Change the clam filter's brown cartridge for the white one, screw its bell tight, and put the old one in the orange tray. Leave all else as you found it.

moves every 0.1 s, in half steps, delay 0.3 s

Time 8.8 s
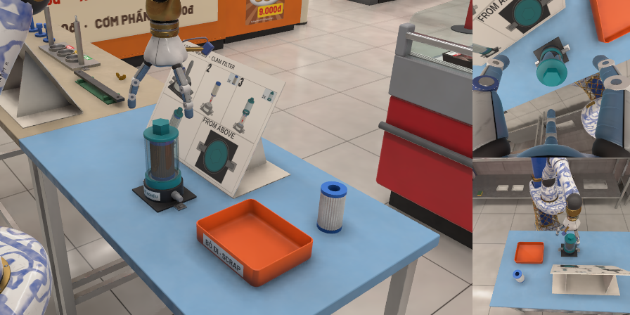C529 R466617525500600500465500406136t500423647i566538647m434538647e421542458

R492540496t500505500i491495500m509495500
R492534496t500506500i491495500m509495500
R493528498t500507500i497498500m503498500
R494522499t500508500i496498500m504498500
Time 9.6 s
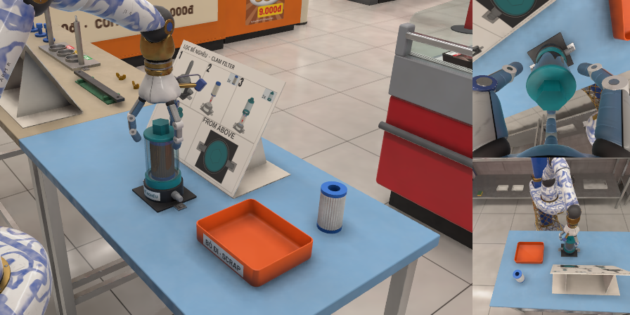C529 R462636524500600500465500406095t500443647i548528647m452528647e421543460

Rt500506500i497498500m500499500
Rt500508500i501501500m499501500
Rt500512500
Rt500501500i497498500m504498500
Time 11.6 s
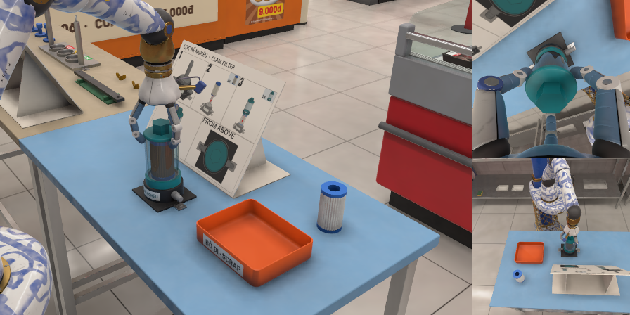C529 R462637524500600500465500406070t500458646i537521646m461522646e421543461

R496496501500402500500
R496496501500392500500e521500485
R497496500500392500500
R496496498500392500500
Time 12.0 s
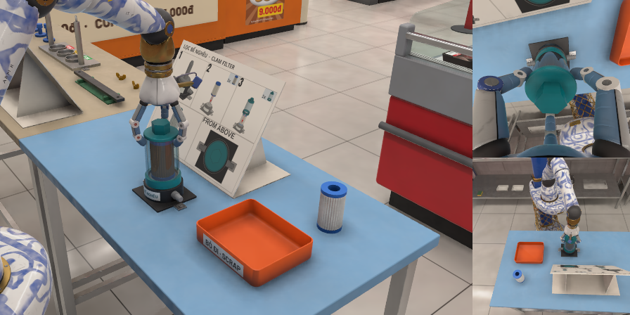C529 R462637524500600500509500400070t500458646i536522646m460521646e422544460

R496496498500392500500
R496496498498392501500
R496496495498390501500
R496496495500390500500e524502482
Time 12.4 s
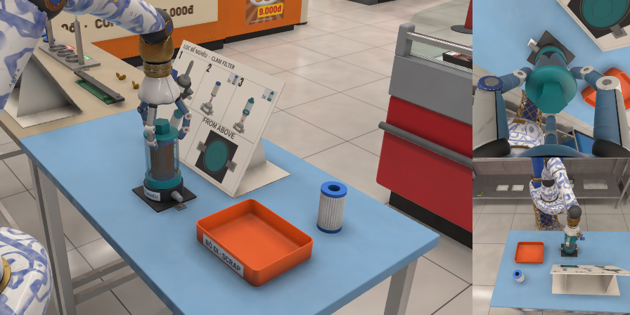C529 R462637524500600500579500439070t500458646i537521646m461522646e427544457

R498496494500392500500
R498496494498392501500
R498496494498392501500
R499496493498394501500
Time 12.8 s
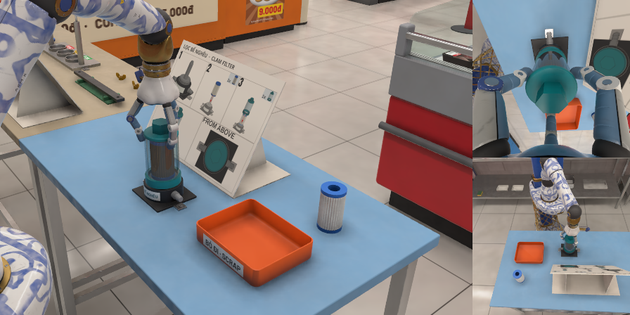C529 R461637524500600500598500518070t500458646i537521646m461522646e431544454

R499496493499392498500
R501496494499392498500e526510484
R502496493498392501500
R503496495498392501500
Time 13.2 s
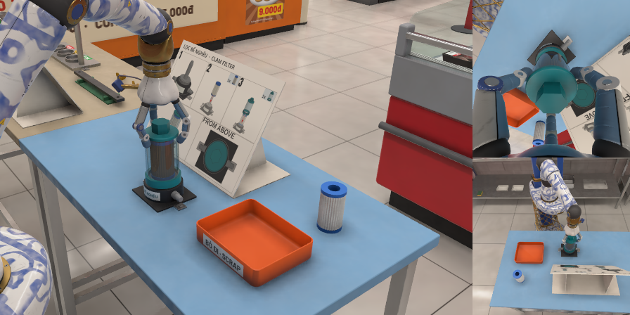C529 R461637523500600500553500585070t500458646i537521646m461522646e436545451

R503496495499394498500t500524493i466479484
R505496496499394498500
R505496496499392498500e530518489
R505496496499390498500
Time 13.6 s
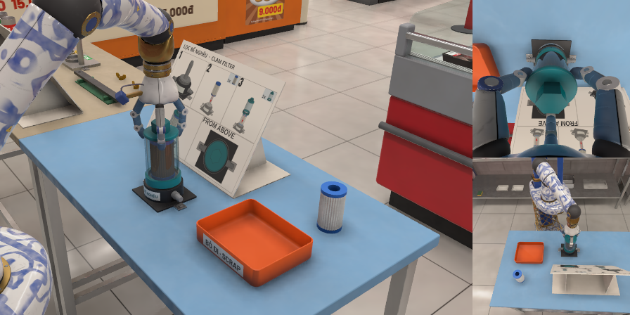C529 R461636523500600500473500596070t500458646i537521646m461522647e441548448

R504496499500392500500
R504496499500394500500
R504496499499392498500
R503496500499392498500e526524491
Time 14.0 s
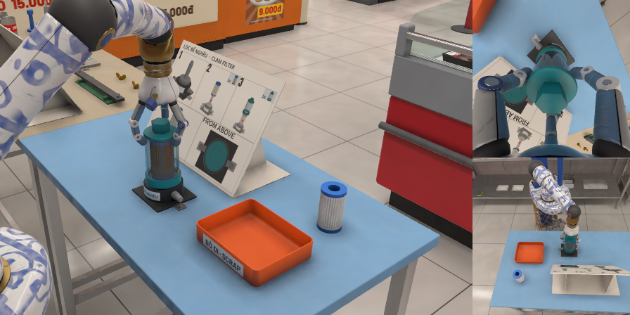C529 R462636523500600500411500545070t500458646i537521646m461522647e447552446

R503496500500394500500
R501496502500392500500
R501496502502392499500
R501496502500392500500e523526494
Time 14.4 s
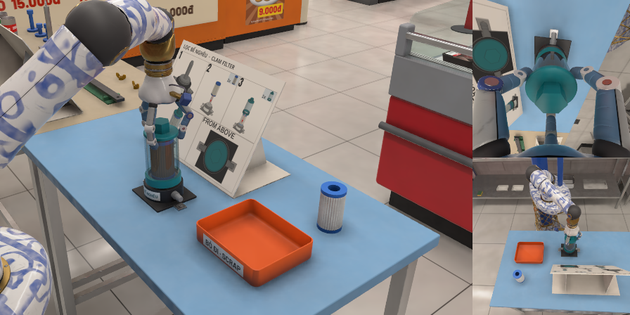C529 R462636523500600500406499465070t500458646i537521646m461522647e453556444

R498496501500400500500
R498496501500438500500
hold
R500496500
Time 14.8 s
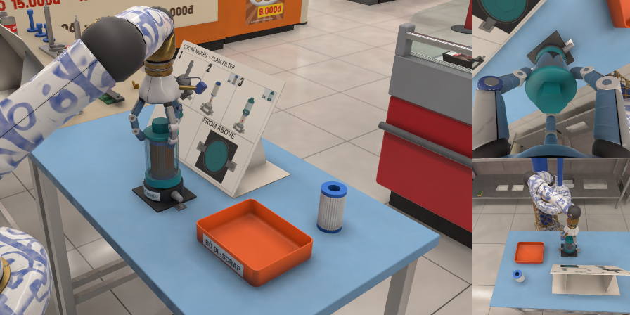C529 R462636524500600500462499408070t500458646i536521646m461522647e458562443

hold
Rt500518495i473485490m529484490
Rt500506499i490495498m510494498
Rt500499500i501500500m499500500
Rt500499500i501501500m499501500
Rt500499500i501501500m499501500
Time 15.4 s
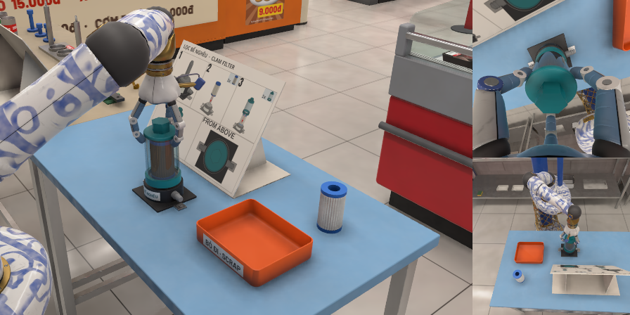C529 R462636524500600500479500402070t500458646i537521646m461522647e459564443

Rt500498500i501501500m499501500
Rt500495500i504502500m497502500
Ri505503500m497502500
Ri503502500m499501500
hold
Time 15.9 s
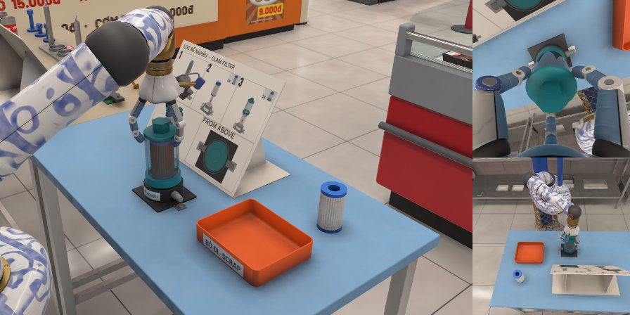C529 R462635524500600500479500402077t500455646i539523647m458524647e459564443

R500500500500506500500m501500500
R500500500500544500500
R500500500502584499500
R499498498502602499500e483478501
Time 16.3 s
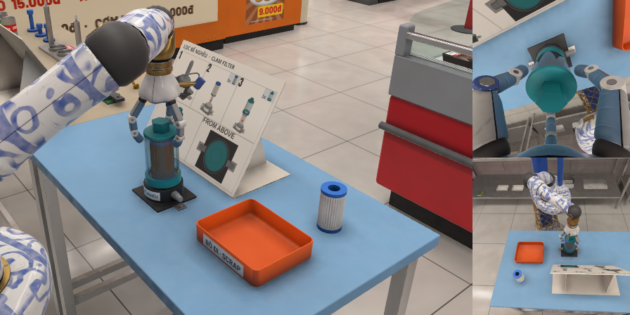C529 R462635524500600500478500402083t500451646i543525647m456525647e459564443

R499498498500604500500
R500498500500604500500
R500500500500604500500
R500500500500604500500
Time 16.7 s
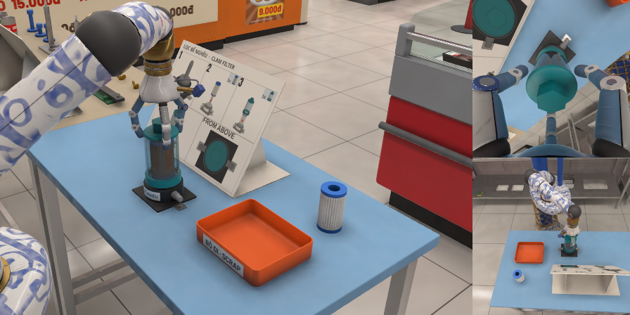C529 R462636524500600500425500434083t500451646i543525647m457525647e456560443

R500498500500604500500
R500498500500604500500e479484507
R499498498500606500500
R500500500502604499500
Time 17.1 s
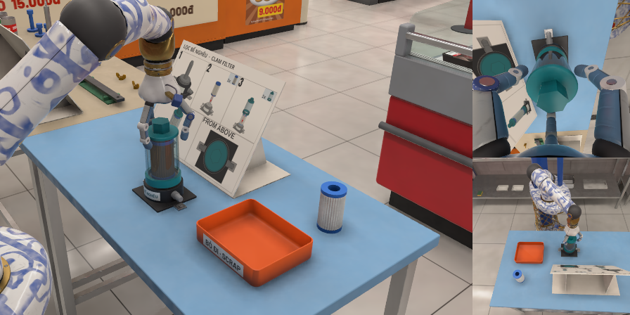C529 R462636524500600500400500498083t500451646i543525647m457525647e451555445

R500500500500604500500
R500498500501604502500
R500498500500604500500e479488507
R499500498500602500500
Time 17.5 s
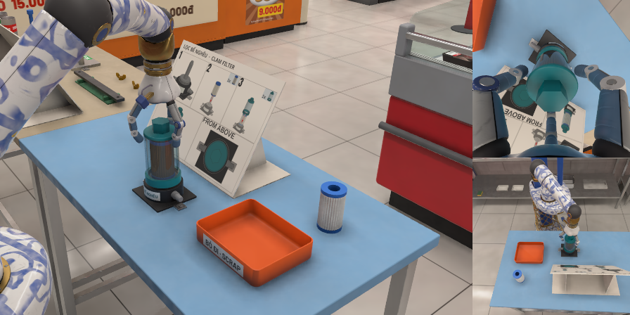C529 R462636524500600500436500577083t500451646i543525647m457525647e445551447

R500500500500604500500
R500500500500604500500
R500498500502604499500
R499498498502604499500
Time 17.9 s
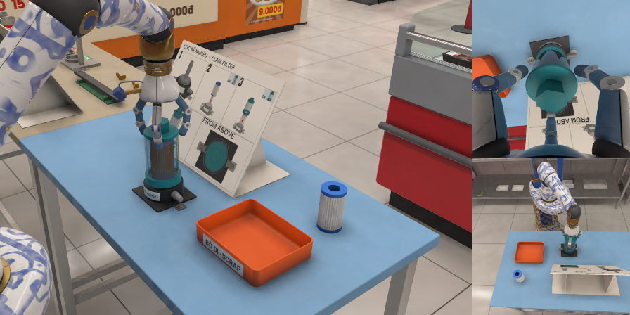C529 R462636524500600500501500600083t500451646i543525647m457525647e440548449

R499500498500604500500e484494508
R500500500500604500500
R500500500500604500500
R500498500502604499500
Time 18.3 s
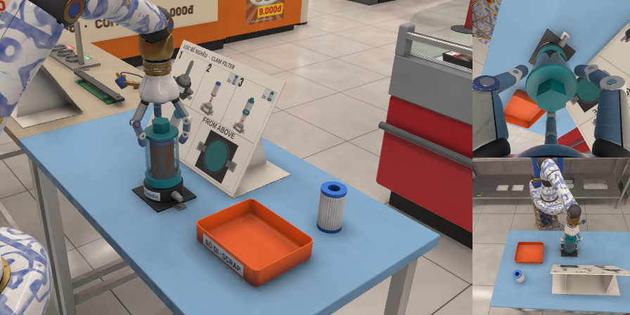C529 R462636523500600500579500561083t500451646i543525647m457525647e435545452

R500498500502606499500
R500500500500604500500
R500500500500602500500
R499500498500604500500e485496507
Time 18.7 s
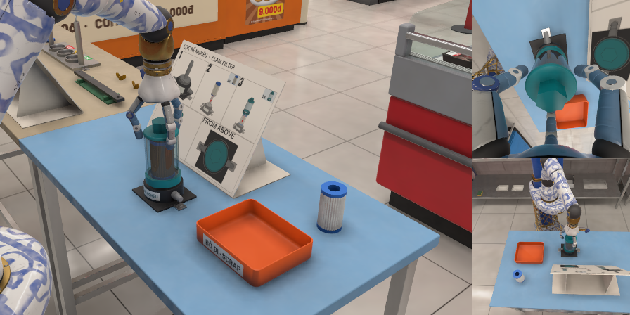C529 R462636524500600500599500485083t500451646i543525647m457525647e430544454

R499500498502604499500
R500500500502604499500
R500498500500604500500
R500498500500604500500
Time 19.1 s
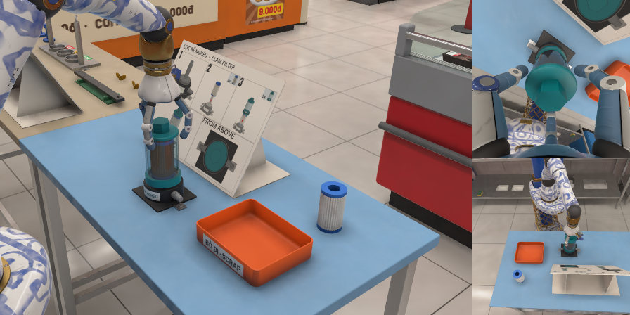C529 R462636523500600500566500425083t500451646i543525647m457525647e426543457

R500500500500596500500
R500500500500560500500
R500500500500520500500
hold
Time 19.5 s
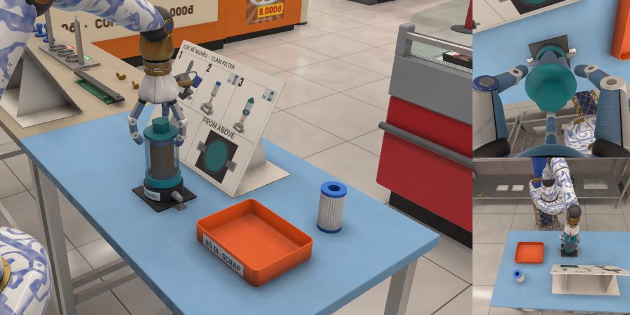C529 R462636523500600500483500402083t500451646i543525647m457525647e422543459

Rt500503501i498499500m502499500
Rt500508501i493496500m507496500
Rt500504500i497498500m503498500
Rt500507499i490494499m510494499
Rt500517496i479488494m521488494
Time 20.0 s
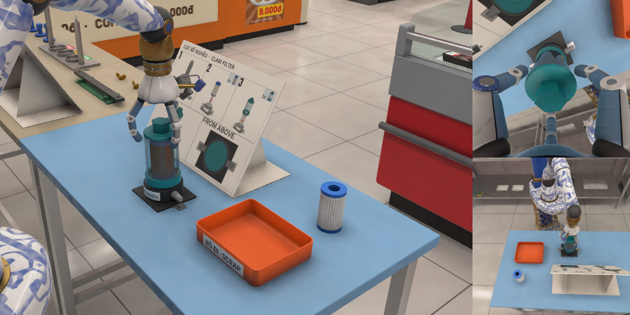C529 R462636523500600500465500406083t500451646i543525647m457525647e421543460

Rt500528492i467481487m533481487
R502498499500492500500t500529491i466480486m534481486
R502498499500456500500m533481486
R499498498500416500500e517500486
R499496498500398500500
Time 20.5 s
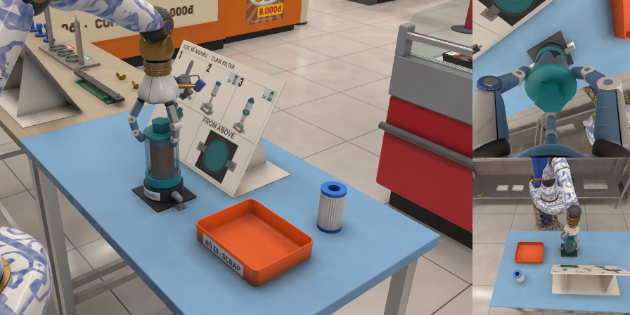C529 R462636523500600500466500406071t500456646i537522646m463521646e421543460

R500496497500396500500
R500498497500394500500
R499496498500394500500
R499496498500396500500e523502487
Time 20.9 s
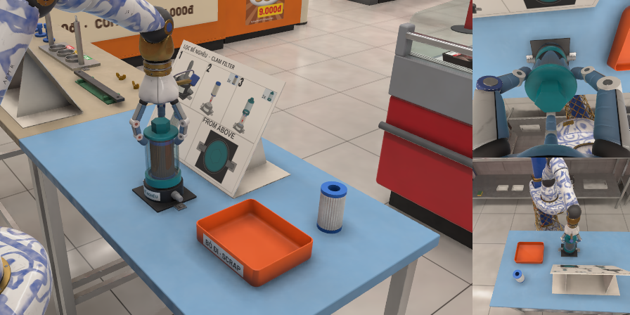C529 R462636523500600500508500400070t500456646i537522646m463521646e423543458

R500498497500396500500
R500496497500396500500i468479486
R499496498500398500500
R500496497500398500500
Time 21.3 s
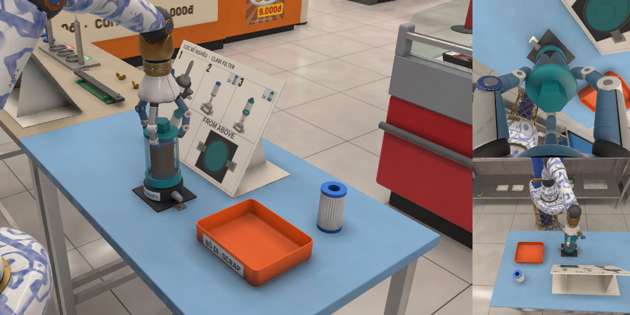C529 R462636524500600500584500445070t500456646i537522646m463521646e428543456

R500496497499396498500
R499496498499394498500e525508487
R499496498498396501500
R502496499498396501500
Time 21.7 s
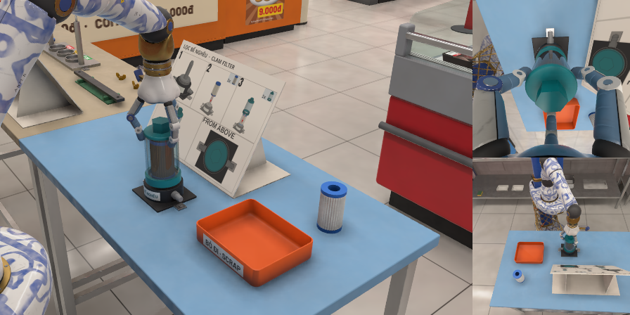C529 R462636523500600500599500511070t500456646i537522646m463522646e432544453

R500496497500396500500
R500496497500396500500
R500496497500396500500
R499496498500396500500
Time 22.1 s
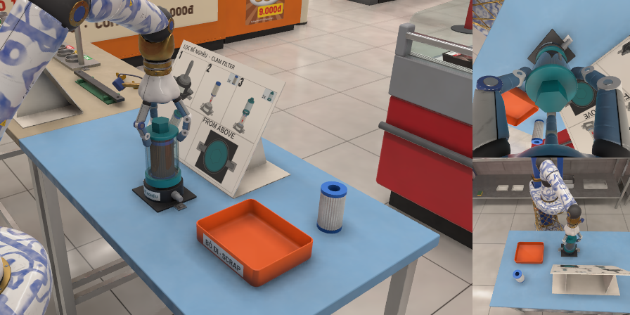C529 R462636524500600500560500580070t500457646i537522646m463522646e437546451

R499496498499394498500e527514488
R500496497499396498500
R500496497500396500500
R500496497500396500500t500527492i468477486m532480486
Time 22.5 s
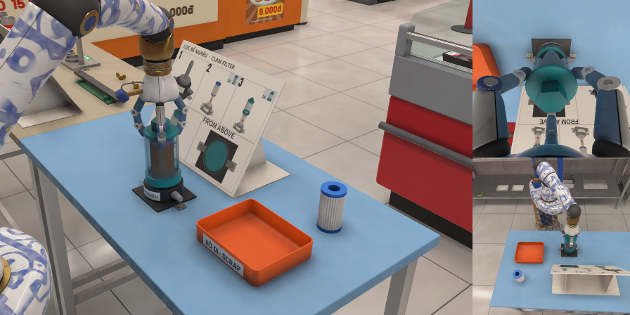C529 R462636524500600500485499599070t500457646i537522646m463522646e441548448

R500496497499396498500
R500496497499396498500e526520491
R500496497500398500500
R500496497500396500500
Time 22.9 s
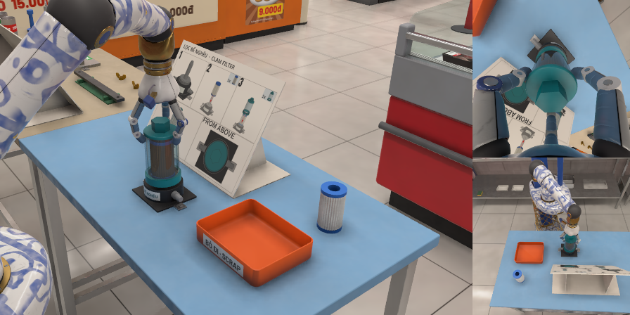C529 R462635524500600500413500549070t500457646i537522646m463522646e447552446

R500496497500394500500
R500496497500396500500e524524491
R500496497500396500500
R500496497500396500500
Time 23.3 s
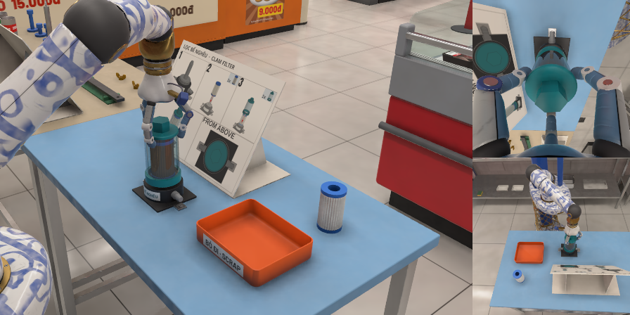C529 R462635524500600500402500481070t500457646i537522646m463521646e452556444

R500496497500404500500
R502496499500440500500
R502498499500480500500
hold
